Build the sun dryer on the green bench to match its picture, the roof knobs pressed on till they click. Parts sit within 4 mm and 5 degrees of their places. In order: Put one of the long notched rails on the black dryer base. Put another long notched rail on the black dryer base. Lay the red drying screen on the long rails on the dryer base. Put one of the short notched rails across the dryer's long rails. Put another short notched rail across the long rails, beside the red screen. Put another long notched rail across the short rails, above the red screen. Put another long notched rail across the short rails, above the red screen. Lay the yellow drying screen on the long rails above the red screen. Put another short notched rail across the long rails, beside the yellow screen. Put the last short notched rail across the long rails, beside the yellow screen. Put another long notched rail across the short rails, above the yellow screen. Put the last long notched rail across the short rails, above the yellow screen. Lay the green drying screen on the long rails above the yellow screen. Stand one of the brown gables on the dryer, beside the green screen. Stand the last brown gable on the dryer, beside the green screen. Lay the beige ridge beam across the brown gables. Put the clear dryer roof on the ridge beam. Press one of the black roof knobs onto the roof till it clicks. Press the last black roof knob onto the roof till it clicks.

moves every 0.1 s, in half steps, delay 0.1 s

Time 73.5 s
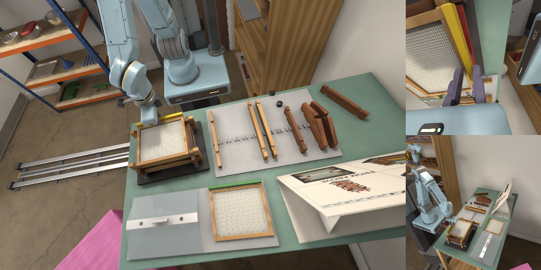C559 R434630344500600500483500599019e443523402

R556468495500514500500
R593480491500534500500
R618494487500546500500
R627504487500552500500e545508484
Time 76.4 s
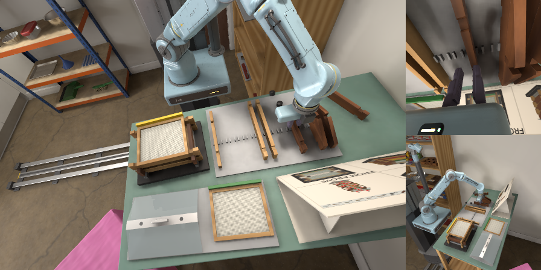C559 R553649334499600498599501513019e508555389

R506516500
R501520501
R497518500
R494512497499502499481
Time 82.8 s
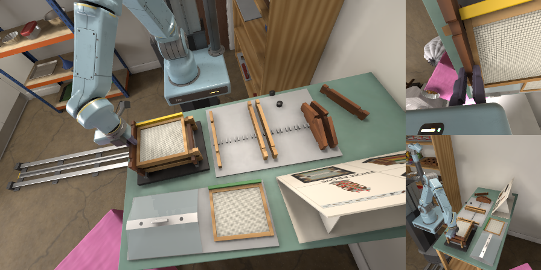C559 R415630320500600503599499516011e444533379

hold
R500514500
R500512500
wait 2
R500502500
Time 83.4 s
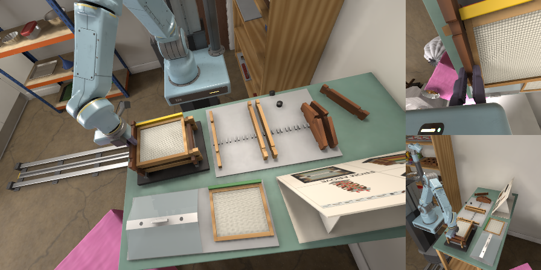C559 R415630320500600503599499516011e445533379

R500492500
R500490497503500503500
R501494496
R501506496503500503500
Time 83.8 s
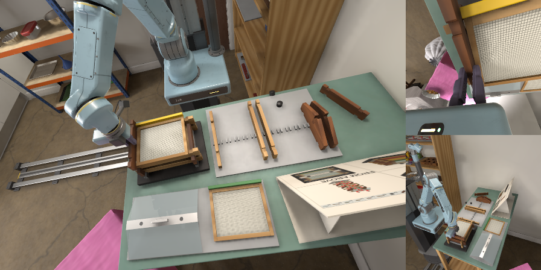C559 R415629320499600504599500516011e445533380

R499512499
R500514500
R500514500
hold
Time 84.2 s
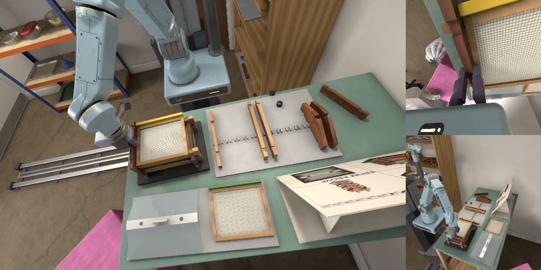C559 R415631319499600505599501516011e445534378

hold
R500502500
R500500500
hold
hold
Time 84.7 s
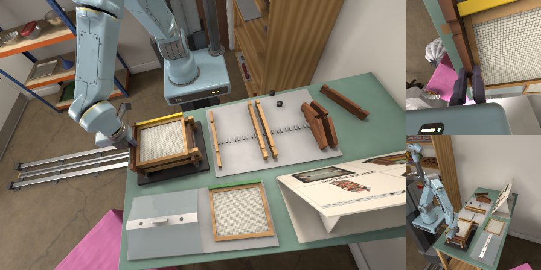C559 R415631319499600505599501516011e445534378

R500502500500498500510
R500502500500500500507
R500500500
hold
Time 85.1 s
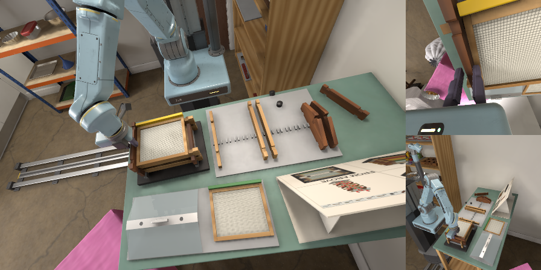C559 R415631319499600505599501516018e445535378

R501498501
R504494501
R506478500
R506454500
R533450506500498500500
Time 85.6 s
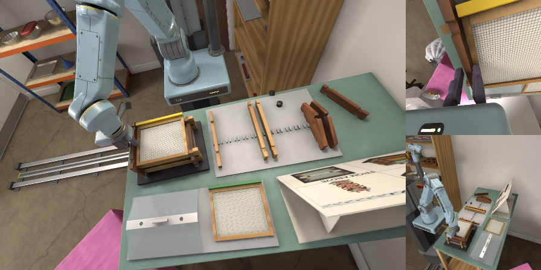C559 R416629319499600505599501516018e446534379

R583468517500496500500
R617488524500494500500
R628500526499492501500
R626506526499492501500
